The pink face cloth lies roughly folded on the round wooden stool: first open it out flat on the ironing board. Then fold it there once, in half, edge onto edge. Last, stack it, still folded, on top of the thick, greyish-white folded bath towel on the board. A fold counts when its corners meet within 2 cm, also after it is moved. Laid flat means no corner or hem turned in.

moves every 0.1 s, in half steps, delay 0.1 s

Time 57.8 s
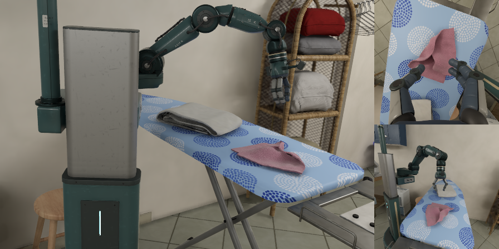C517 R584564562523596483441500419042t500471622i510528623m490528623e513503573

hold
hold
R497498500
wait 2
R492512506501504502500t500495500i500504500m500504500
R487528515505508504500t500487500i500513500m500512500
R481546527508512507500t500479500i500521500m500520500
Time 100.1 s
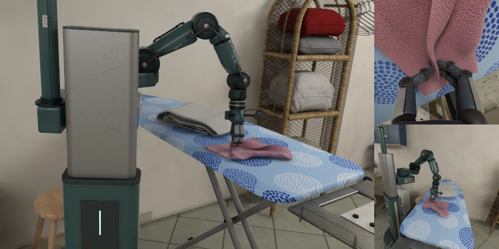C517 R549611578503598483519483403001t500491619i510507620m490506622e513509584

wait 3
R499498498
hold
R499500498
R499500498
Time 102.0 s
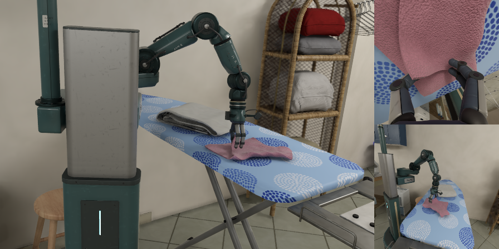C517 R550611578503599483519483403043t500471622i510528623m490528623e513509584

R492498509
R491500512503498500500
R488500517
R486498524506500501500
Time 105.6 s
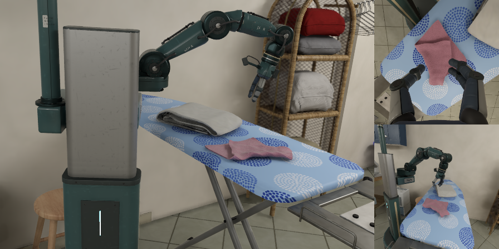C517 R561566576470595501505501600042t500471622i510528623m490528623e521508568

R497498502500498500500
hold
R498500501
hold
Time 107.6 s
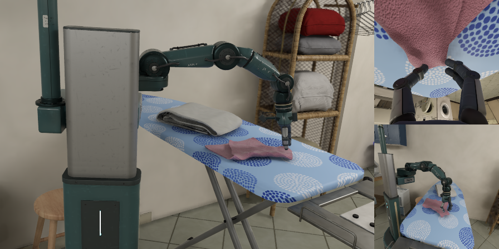C517 R595610575520598495528500596030t500478622i510522623m490522623e531533571

R497526500499500498500
R497516500
hold
hold
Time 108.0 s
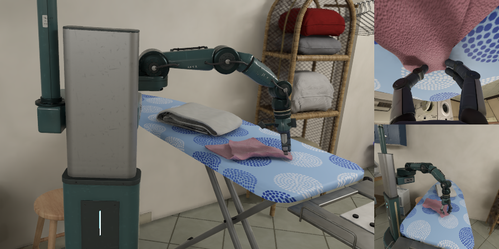C517 R596614575521597494528500596029t500478622i510522623m490522623e531536572

R498506501t500503501i500497501m500496500
Rt500504501i500496501m500495500
Ri500496500m500495500
Rt500505500i500495500m500495500
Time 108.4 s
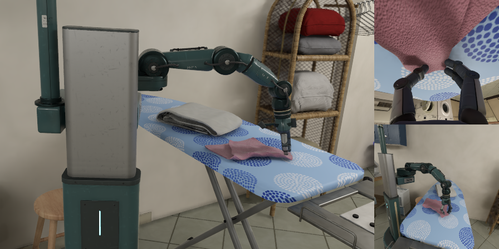C517 R596614575521597494528500596027t500479622i510520623m490519623e531536572

Rt500506500i500495500m500495500
R497506502t500506500i500495500m500495500
Rt500500499i500495500m500495500
Ri500494500m500495500
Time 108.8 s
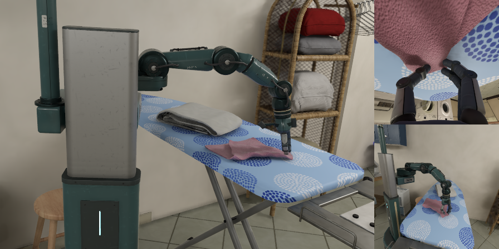C517 R596614575521597494528500596019t500482623i510517623m490514623e531536571

Ri500494500m500495500
Ri500494500
Rt500506499i500495498m500496498
R494504499t500519493i500485494m500487494
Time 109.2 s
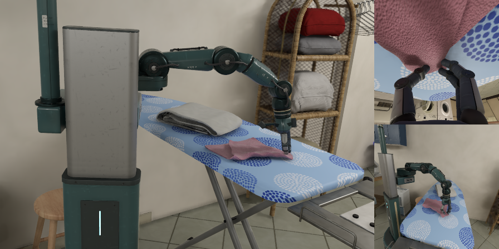C517 R596614576522597494528500596016t500480622i510514624m490508623e531536572

R492490503500496503500t500529485i500477488m500480488
R491474512498490504500t500529483i500475487m500480488
R489456516498484504500t500520488i500480490m500485492
R486444521496482505500
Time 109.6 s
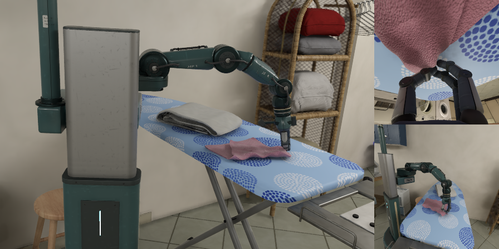C517 R595611577520598494523501597000t500494617i510507621m490496617e530531572

R481444525496478508500i500479489
R479450529495474509500i500479489
R474464532495470509500t500518490i500480490m500489494
R470476536494466512500t500516491i500481491m500491495
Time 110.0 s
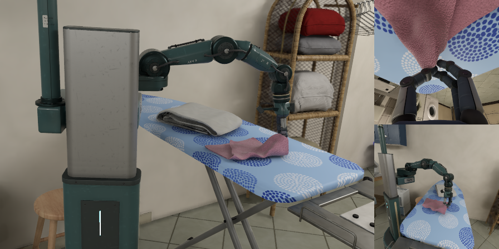C517 R591599583515599494505505600000t500495618i510507621m490495618e528525576

R466482541494466512500i500482491
R466488541493468510500t500514492i500483492m500492495
R465502542493468510500t500512494i500484493m500494497
R463516541493468508500t500510495i500486494m500495497
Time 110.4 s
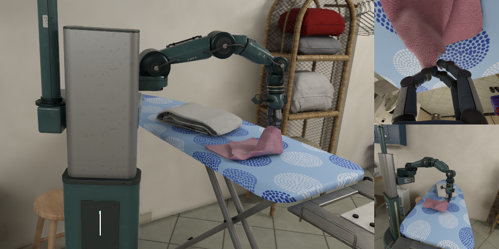C517 R585596590509599493482509598000t500494618i510507622m490495619e527523580

R465526540492470506500t500510496m500496498
R467530538492474503500t500509496i500488495m500496498e494508525
R470532533494482502500t500507497i500489496m500497499
R474530525496488501500t500506498i500490496m500497499
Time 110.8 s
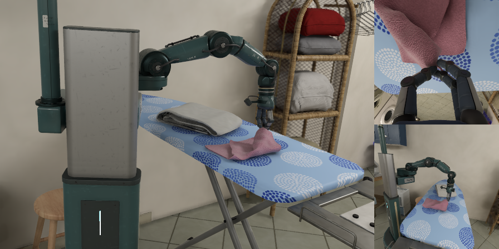C517 R578602599506599489460513591000t500494619i510507623m490497620e525524586

R477530523496494498500t500505498i500491496m500498499
R480528520496498498500t500503499i500493497m500499500
R482526519497498500500t500501500i500494498m500501501
R484522515499500498500t500500501i500496498m500501501
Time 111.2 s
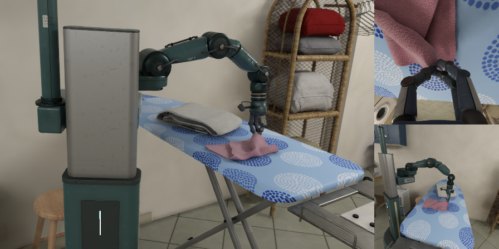C517 R574608605507599486454516588000t500493620i510507623m490497620e523526590

R490512507499500498500t500499501i500496499m500501501
Rt500499501i500497499m500502501
Rt500499501
hold
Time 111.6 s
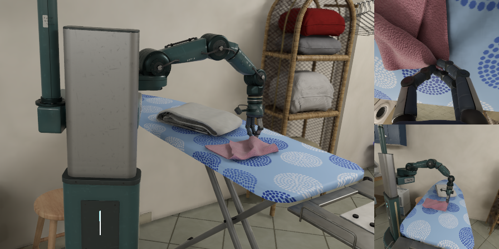C517 R572612607508598484454517587000t500492621i510507624m490499622e523527593

R496500501
R496500511t500499500m500501501
R496502521
R497504525
R498504524
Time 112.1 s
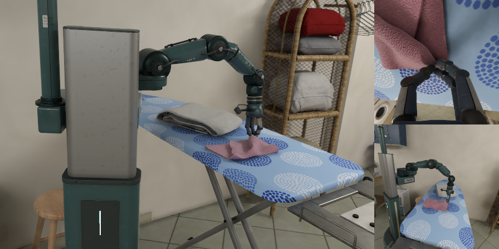C517 R571612610508598485454517587000t500490622i510506623m490500623e522529595

R498502514i500499500
hold
hold
hold
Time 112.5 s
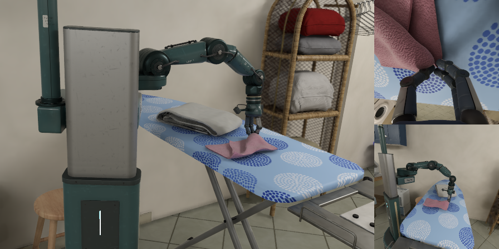C517 R572613612508598485454517587000t500490622i510506624m490500623e522531596

Rt500499500i500500499m500502500
Rt500493501i500507500m500510501
Rt500486501i500517500m500522501
Rt500483500i500521500m500523500
Rm500519500
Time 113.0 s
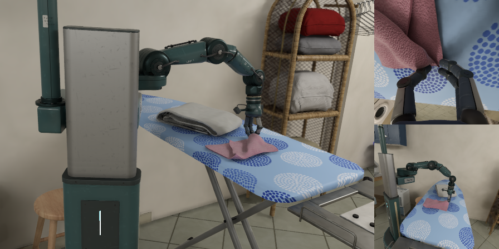C517 R572613613508598485454517587019t500480623i510515623m490513624e522531596

hold
hold
hold
R497498500
R495496504
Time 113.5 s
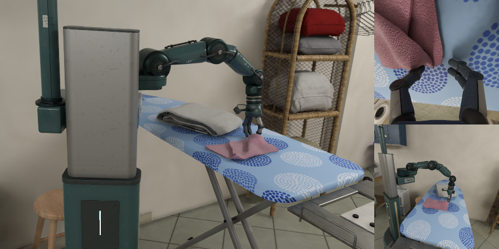C517 R572613612508598485454517587042t500471622i510528623m490527623e522531596

R493496508
R493494510
R490492513
R486490518
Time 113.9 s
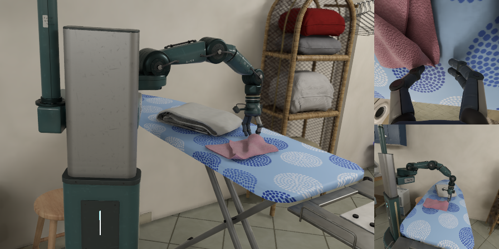C517 R571612615508598485454517587042t500471622i510528623m490527623e521530597

R486484521
R487476520501500502500
R488466517505500504500
R491450512508500504500
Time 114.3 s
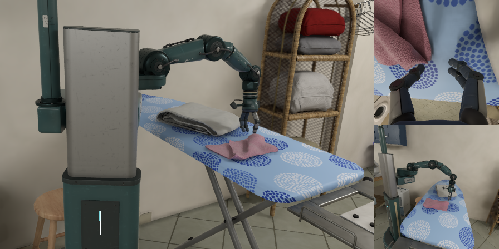C517 R568608619507599485454516587042t500471622i510528623m490528623e519527599

R492442503511508504500
R492450493513524500500
R494460482510542497500
R495468474511556494500
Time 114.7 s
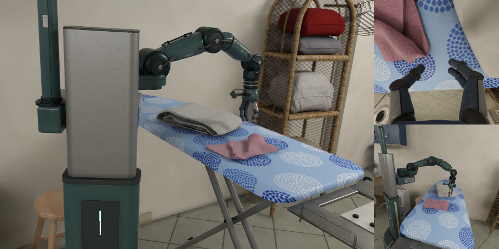C517 R567597620505600493465508593042t500471622i510528623m490528623e518518596

R494474469511564494500
R494476466510566493500
R496476468510564493500
R494474469511564494500
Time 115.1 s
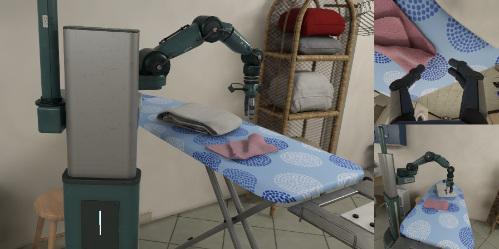C517 R566591613508600498513501599042t500471622i510528623m490528623e515509590

R494474469512566496500
R494474469513566497500e490472470
R496476468513564497500
R496476468513564497500
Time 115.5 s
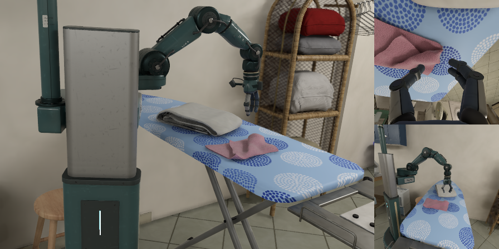C517 R566586606511599503559491580042t500471622i510528623m490528623e512502584

R494474469513566497500
R494474469514566499500
R494476469516564501500
R497476470516564501500
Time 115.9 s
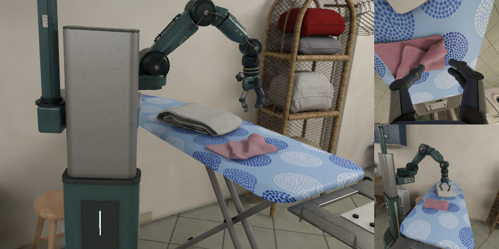C517 R565581600515599507590484540042t500471622i510528623m490528623e508497579

R497474470516564501500
R494474469517564502500
R494476469517564502500
R494476469518564504500
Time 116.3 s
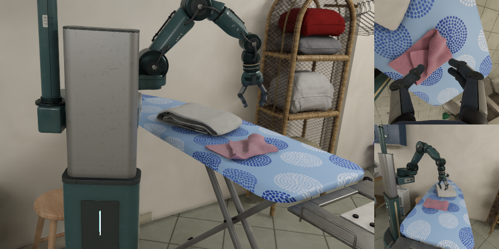C517 R564575593518598512598483491042t500471622i510528623m490528623e503493575

R494476469518564504500
R495476471519562505500
R496476472519560505500
R495478474518556504500
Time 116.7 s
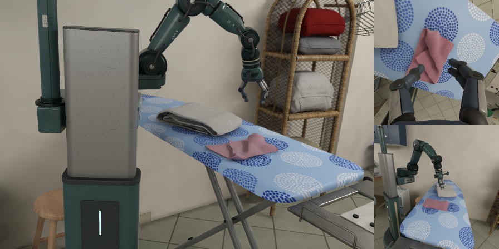C517 R564571587522596516585489449042t500471622i510528623m490528623e500491572

R494480476515548503500
R495486484511534504500
R497492490507520502500
R499496496503508500500
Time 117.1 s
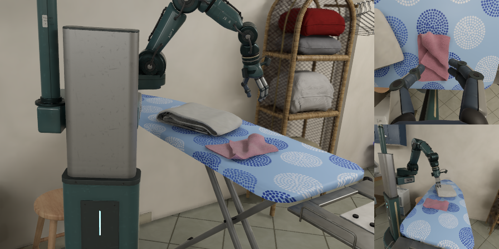C517 R563566582525595519560500420042t500471622i510528623m490528623e496489570

R497498500500502500500
hold
R498498501
hold
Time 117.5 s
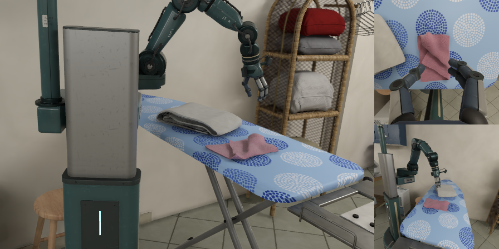C517 R563566581525595519558501419042t500471622i510528623m490528623e496489570

hold
R496506501500508503500
R491514502501518504500
R488524504502530509500
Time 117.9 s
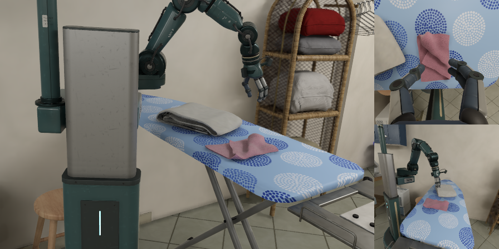C517 R563568581525595517553502415042t500471622i510528623m490528623e497489571

R484532505504540512500
R484540505504550515500
R481544505505556516500
R479546506505558516500
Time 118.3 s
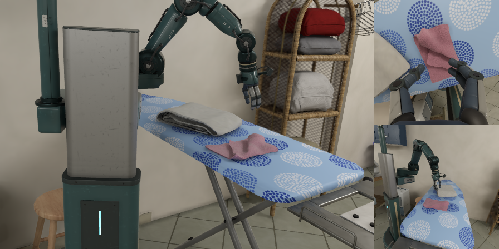C517 R559576582519597513519509402042t500471622i510528623m490528623e499491574

R479548506502558516500
R479548506501560514500
R479546506501560514500
R481546505501560514500
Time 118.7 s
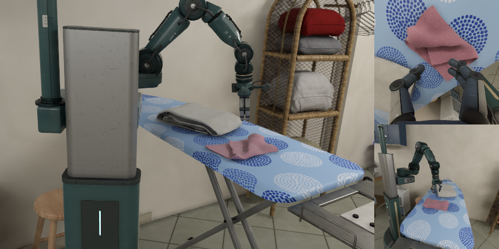C517 R555587584512599507473510404042t500471622i510528623m490528623e503495577

R481546505500560513500
R480546503499560511500
R480546503497560510500
R481544505497554510500
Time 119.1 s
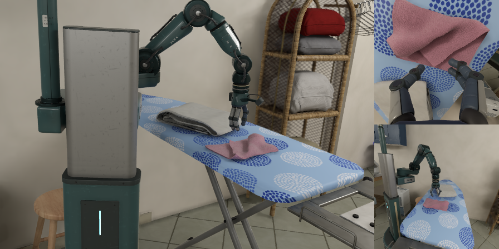C517 R551598584505600503432506427042t500471622i510528623m490528623e507501580

R484542505496546508500
R488538504498536507500
R491534502498526504500
R494532499498516501500
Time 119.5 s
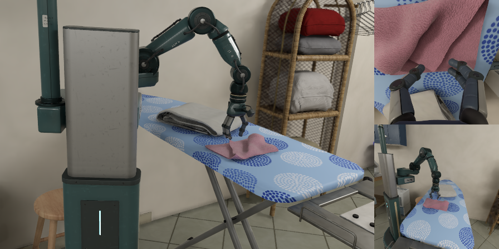C517 R549607585500600500414500449042t500471622i510528623m490528623e511506582

R494530499498510501500
R496528501
R497526500
R499516498
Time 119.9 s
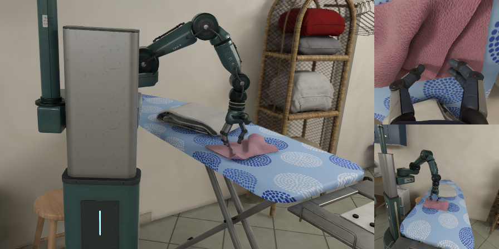C517 R548614585499600499412499453042t500471622i510528623m490528623e514511583

hold
hold
hold
Rt500504501i500495500m500494500
hold
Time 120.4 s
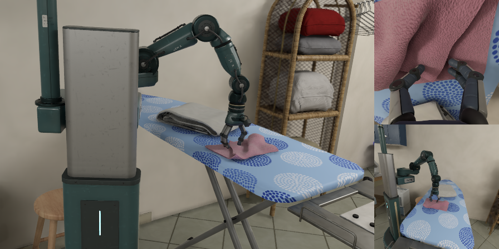C517 R548614585500600499412500452042t500471622i510528623m490528623e514511583

Rt500505500i500495500m500494500
R497502500t500506500i500495500m500494500
Ri500495500m500494500
Rt500505500i500495500m500494500
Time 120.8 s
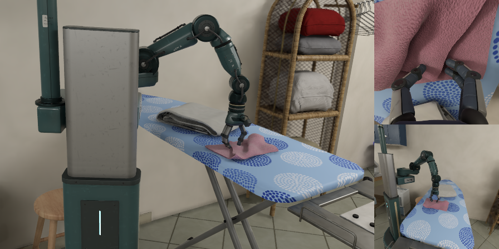C517 R548614585500600500412500452032t500474622i510522623m490520624e514511583

Rt500506500i500495500m500494500
Ri500495500m500494500
Rt500506500i500495500m500494500
Rt500501499i500495500m500493499
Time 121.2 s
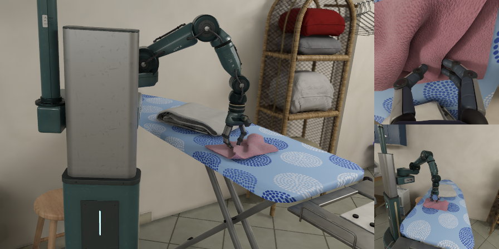C517 R548614585500600500412500452024t500477623i510517623m490515624e514511583

R496502498i500495500
Ri500495500
Rt500502500i500499500m500497499
Rt500516495i500490496m500488495
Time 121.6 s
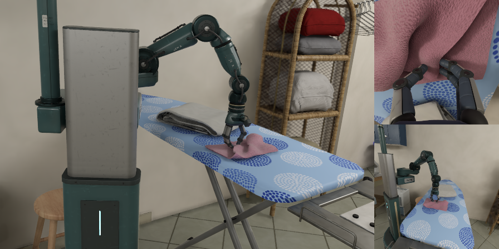C517 R548614585500600500412500452020t500476622i510511623m490511624e514511583

Rt500528488i500482490m500479489
Rt500532483i500478487m500475486
Rt500523487i500483490m500481489
Rt500514493i500487494m500487494
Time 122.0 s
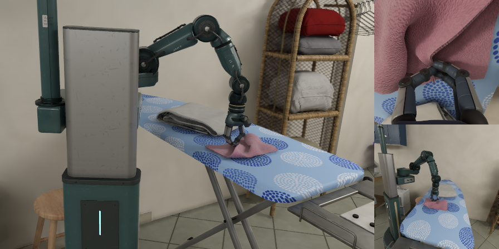C517 R548614585500600499412499452000t500498614i510498617m490495616e514511583

Rt500512494
Rt500491508i500511507m500514507
Rt500493507i500511506m500514506
Rm500513505
